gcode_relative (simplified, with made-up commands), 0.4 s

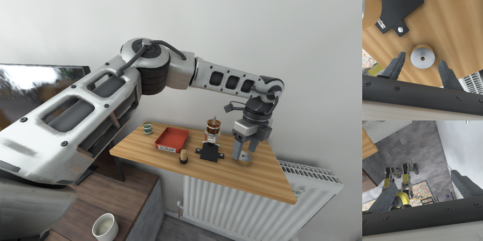R 341 -390 1299, 0 0 -100, 0 -100 0, 110. L 493 2 987, 0 0 -100, 82 -57 0, 68. Base. Head 28 28. Camera 121 43 1270, 78 42 -47, 47 -88 0

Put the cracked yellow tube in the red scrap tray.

T2 G91 G1 X-3.9 Y17.7 Z86.9 A0.4 B0.1 C3.1 S62.0
